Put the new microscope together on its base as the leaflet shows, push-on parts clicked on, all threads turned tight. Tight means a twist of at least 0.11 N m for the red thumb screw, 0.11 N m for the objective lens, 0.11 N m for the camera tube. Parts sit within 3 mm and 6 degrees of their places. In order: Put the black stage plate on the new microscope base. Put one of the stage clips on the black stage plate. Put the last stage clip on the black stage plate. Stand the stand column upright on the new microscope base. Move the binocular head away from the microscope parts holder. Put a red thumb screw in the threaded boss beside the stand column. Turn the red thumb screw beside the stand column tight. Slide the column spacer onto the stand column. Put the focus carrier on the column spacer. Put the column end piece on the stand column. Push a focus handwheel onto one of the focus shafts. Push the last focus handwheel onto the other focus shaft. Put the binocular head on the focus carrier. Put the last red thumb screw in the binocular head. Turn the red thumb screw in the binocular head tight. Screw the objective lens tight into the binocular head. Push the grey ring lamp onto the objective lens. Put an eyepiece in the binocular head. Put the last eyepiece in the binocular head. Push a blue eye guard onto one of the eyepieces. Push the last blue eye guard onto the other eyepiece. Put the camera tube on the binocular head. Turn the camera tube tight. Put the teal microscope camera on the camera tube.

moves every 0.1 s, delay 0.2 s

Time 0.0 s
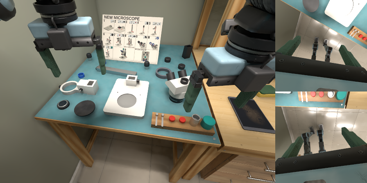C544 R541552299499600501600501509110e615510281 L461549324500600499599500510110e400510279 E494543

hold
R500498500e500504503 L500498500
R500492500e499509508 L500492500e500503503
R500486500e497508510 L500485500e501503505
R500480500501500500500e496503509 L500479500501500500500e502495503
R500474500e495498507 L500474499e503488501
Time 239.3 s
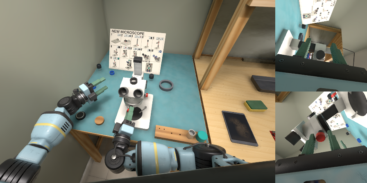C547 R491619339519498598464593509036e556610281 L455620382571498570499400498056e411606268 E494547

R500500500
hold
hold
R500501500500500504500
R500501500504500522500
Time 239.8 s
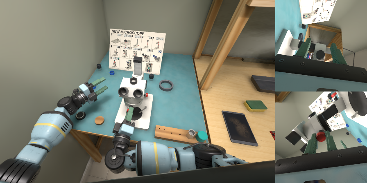C547 R491619339519498598464593509025e556610281 L455620382571498570499400498056e411606269 E494547

R500501500508499542500e500507491
R500500500509499551500
R500500500510500553500
R500500500510500553500
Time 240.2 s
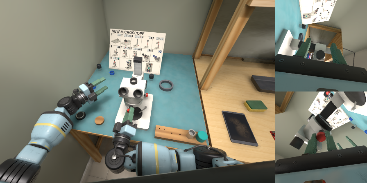C547 R491619339519498598430570515025e557612277 L455620382571498570499400498056e411606268 E494547

R500500500510500553500
R500501500510500553500e496506488
R500501500510501553500
R501500500509501553500
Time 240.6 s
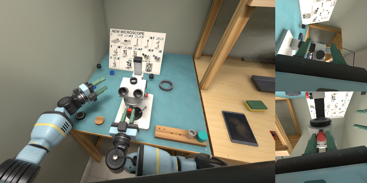C547 R491619339519498598402496519025e556616271 L455620382571498570499400498056e411606268 E494547

R501501500509500552500
R501501500509500552500e497504491
R501501500509500553500
R501501500509500553500
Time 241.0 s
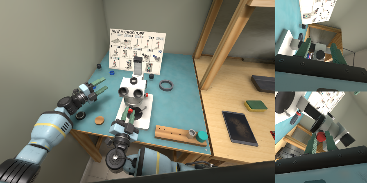C547 R491619339519497598442419509025e555618266 L455620382571498570499400498056e411606268 E494547

R500501500509501553500
R500501500509501553500e495503491
R500501500509500552500
R501501500510499553500
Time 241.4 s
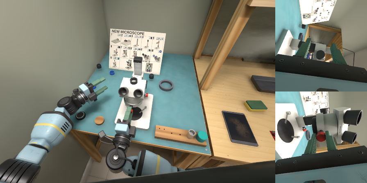C547 R491619339520498598508400496025e553620262 L455620382571498570499400498056e411606268 E494547

R501501500510499553500
R500501500509500553500e497502493
R500501500509500553500
R500501500510500553500
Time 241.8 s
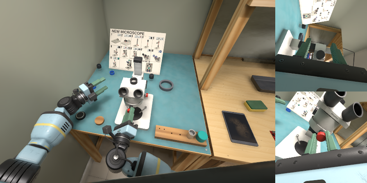C547 R491619339519498598576437484025e552621258 L455620382571498570499400498056e411606268 E494547

R501501500510500552500
R501501500510500552500e497501495
R500501500510500553500
R500501500509500553500
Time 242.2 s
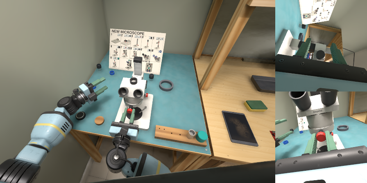C547 R491619339519498598596523482025e551622254 L455620382571498570499400498056e411606268 E494547

R500501500509500552500
R500501500509500553500e496501496
R500501500508500550500
R500501500505500531500
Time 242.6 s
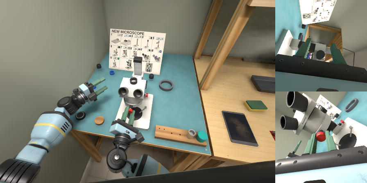C547 R491619339519498598558581491025e550622252 L455620382571498570499400498056e411606268 E494547

R500501500501501511500
hold
hold
R500501500499500500511
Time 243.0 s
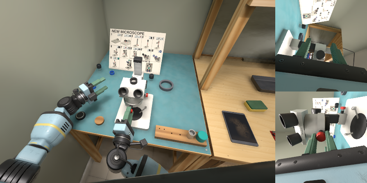C547 R491619339519498598524597498025e549622251 L455620382571498570499400498056e411606268 E494547

hold
R500500500
hold
hold
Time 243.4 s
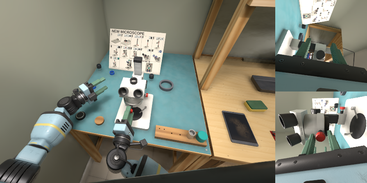C547 R491619339519498598524597497036e549622251 L455620382571498570499400498056e411606268 E494547

R500500501
R500500501498500488500
R500500500494501467500
R500500500491501453500e503499506
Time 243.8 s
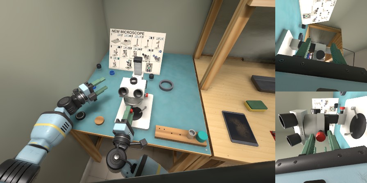C547 R491619339519498598531595496036e549622251 L455620382571498570499400498056e411606268 E494547

R500500500490500449500
R500500500490500448500
R500500500490501448500
R500500500490501448500e502498508
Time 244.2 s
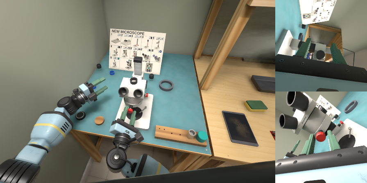C547 R491619339519498598586548484036e550622253 L455620382571498570499400498056e411606268 E494547

R500500500490501448500
R500500500490501448500
R500501500490501448500e503497509
R500500500490501448500
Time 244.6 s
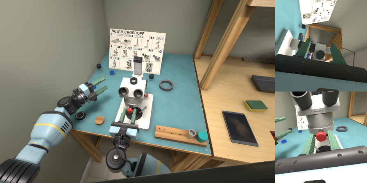C547 R491619339520498598590461481036e551621256 L455620382571498570499400498056e411606268 E494547

R500500500489501448500
R500500500489501449500
R500499500490500448500e504497511
R500500500490500448500
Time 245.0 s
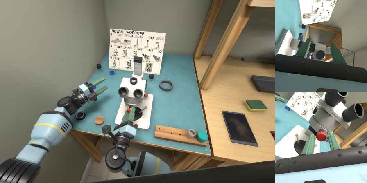C547 R491619339520499598544411490036e552620260 L455620382571498570499400498056e411606268 E494547

R500500500490501448500
R500501500490501448500
R500500500490500448500e503495512
R500500500490500448500
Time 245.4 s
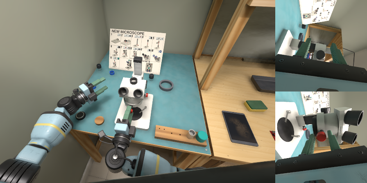C547 R491619339520498598468406505036e554619264 L455620382571498570499400498056e411606268 E494547

R500500500490501448500
R500501500492501460500
R500499500496500481500
R500500500
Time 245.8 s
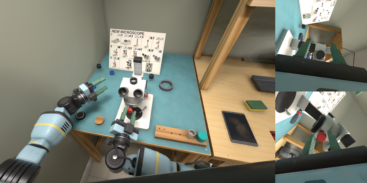C547 R491619339520498598414452517036e555617268 L455620382571498570499400498056e411606268 E494547

hold
hold
hold
R500500500500500500464
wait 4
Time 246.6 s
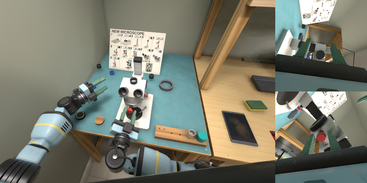C547 R491619339520498598412456517036e555617268 L455620382571498570499400498056e411606268 E494547

hold
R500500500501500504500
R500500500504500521500e500501498
R500500500508500539500
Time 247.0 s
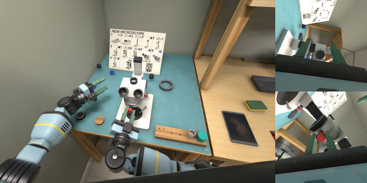C547 R491619339520498598412455517024e555617268 L455620382571498570499400498056e411606268 E494547

R500500500510500547500
R501500500510500549500
R501500500509500549500e498504492
R501500500509500549500
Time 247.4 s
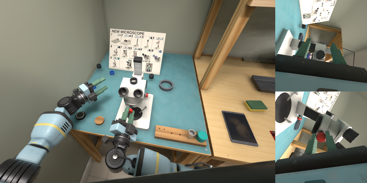C547 R491619339520498598451413508024e554619264 L455620382571498570499400498056e411606268 E494547

R501501500509500550500
R501501500509501549500
R501501500509501549500e496502492
R501501500509500549500
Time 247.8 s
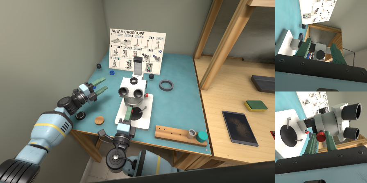C547 R491619339519498598523403493024e553620260 L455620382571498570499400498056e411606268 E494547

R501501500509500549500
R501501500509500549500
R501501500509500549500e497501494
R501502500509501549500
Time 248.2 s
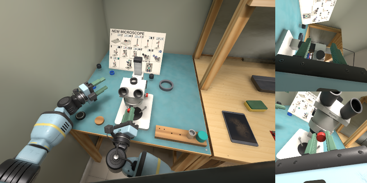C547 R491619339519498598582445483024e552621257 L455620382571498570499400498056e411606268 E494547

R501502500509501549500
R501502500508500549500
R501501500508500550500e496501495
R500502500508501550500
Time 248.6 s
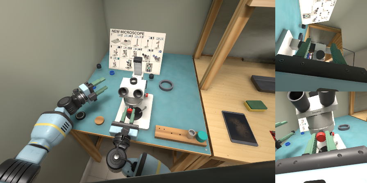C547 R491619339518498598597517482024e551622254 L455620382571498570499400498056e411606268 E494547

R500501500509501551500
R500500500509500548500
R501499500506500530500
hold
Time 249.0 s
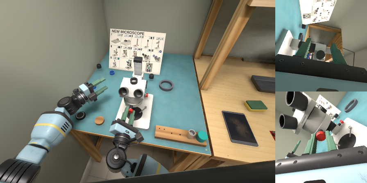C547 R491619339519498598561578489025e549622251 L455620382571498570499400498056e411606268 E494547

R501500500
R501500500500500502500
hold
hold
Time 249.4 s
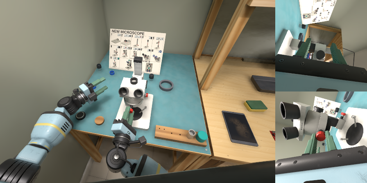C547 R491619339519498598547588493024e549622251 L455620382571498570499400498056e411606268 E494547

R501500500500501501512 L500500500500500500515
hold
hold
R499500500500500501500
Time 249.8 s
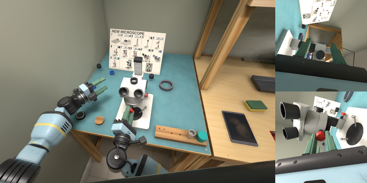C547 R491619339519498598546588492033e549622251 L455620382571498570499400498067e411606268 E494547

R499500498 L500501499500500501500
R497500490e502501498 L497502492503498506500
R496500482500499499500 L494504485506497511500
R496500480 L493505482509497513500
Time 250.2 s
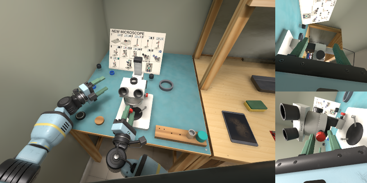C547 R491619339520498598546589492036e549623250 L455620382571499571500400498071e410606266 E494547

R496500483 L493503484510497514500e486506480
R498500491500500499500 L493504486510497514500
R499500497 L494504488510497514500
L495505490510497515500
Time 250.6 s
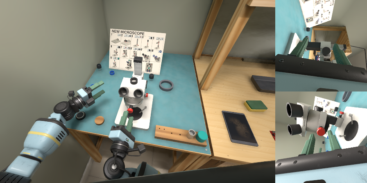C547 R489619331519498598547588493036e550623247 L452622374567503574521403485071e404609258 E494547

L495503491510497515500
L495503492511497515500
L495503493511498515500
L496503493511498515500
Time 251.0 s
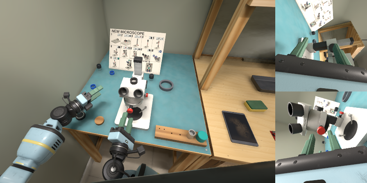C547 R489619331519498598547588493036e550623247 L450623370563506578542414472071e402612252 E494547

L495503494510497515500
L496503495510497515500
L496502496511498515500
L497502496511498515500
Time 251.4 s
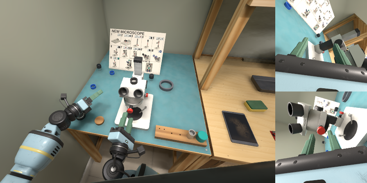C547 R489619331519498598547588493036e550623247 L447625367559507581562432461071e403614247 E494547

L496502496510498516500e500502493
L496502497510497515500e500502493
L496502497510497515500e503503493
L497503497510498516500
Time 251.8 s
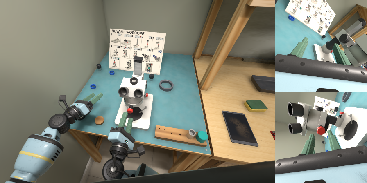C547 R489619331519498598547588493036e550623247 L446625365555507583576455453071e403615244 E494547

L496501497509498516500
L497503497508497516500
L496502497509497516500
L496503497508497517500
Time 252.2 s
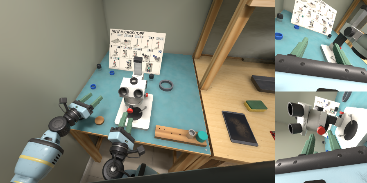C547 R489619331519498598547588493036e550623247 L444626364550506586586482452071e405617241 E494547

L496502497507497517500
L496502497506497517500
L495503496506497517500
L495502496505497518500
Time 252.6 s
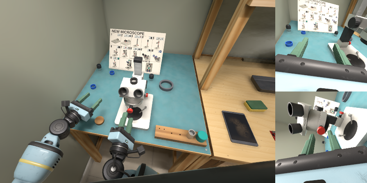C547 R489619331519498598547588493036e550623247 L442628363545508589589511455071e403617239 E494547

L496503496503497518500
L495502496503497518500
L495504495501497518500
L494504495499497519500
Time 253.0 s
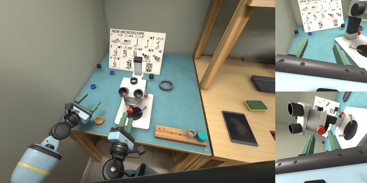C547 R489619331519498598547588493036e550623247 L440629361538513592584537460071e405618235 E494547

L494505495498497519500
L494504495497497518500
L494504494496497517500e520507495
L494504494495498517500e517505497
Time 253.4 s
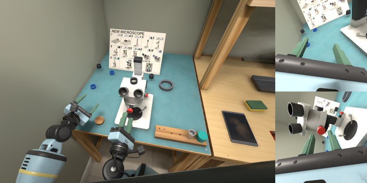C547 R489619331519498598547588493036e550623247 L437631359528525593570561462071e415622232 E494547

L494505494493498517500
L493504494492498516500
L493505493491499516500
L494505494491500516500
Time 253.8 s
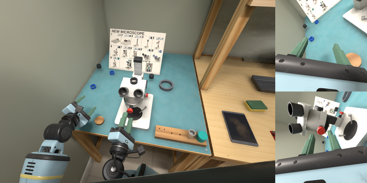C547 R489619331519498598547588493036e550623247 L435632356518538591556572459071e421623231 E494547

L494505495491500516500
L494505495491500517500
L494505496491501517500
L494506496491502516500e497498509
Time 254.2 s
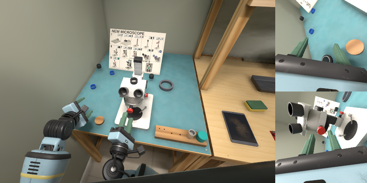C547 R489619331519498598547588493036e550623247 L432634353507553585537577449071e420623233 E494547

L494506496491503516500e496497509
L495506497491504516500e493496510
L494507497491504516500e492496511
L494507497491505516500e492496511
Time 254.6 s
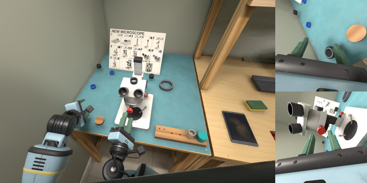C547 R489619331519498598547588493036e550623247 L429637352495564577516576437071e418622238 E494547

L495506498491506516500
L495506499491506515500
L495507498490506515500
L495506498490506515500
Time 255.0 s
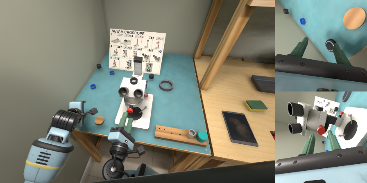C547 R489619331519498598547588493036e550623247 L427639350484571568492568427071e415620242 E494547

L495507499490507515500
L495507499490507514500
L495507499490507513500
L495507500490508513500
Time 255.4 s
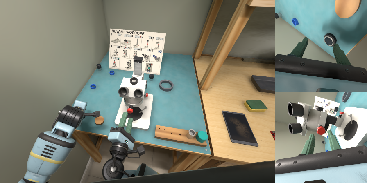C547 R489619331519498598547588493036e550623247 L424642350474576560470552420071e412617248 E494547

L495507500489508513500
L496506500489508513500
L496507500489508513500
L495507500489509512500
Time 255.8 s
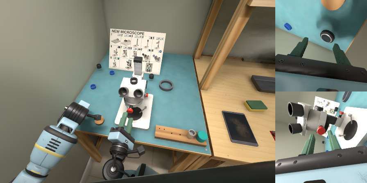C547 R489619331519498598547588493036e550623247 L422645350465579551452532418071e410614254 E494547

L495506500489508512500
L496506500490507511500
L498505500492506508500
L499502500496503504500
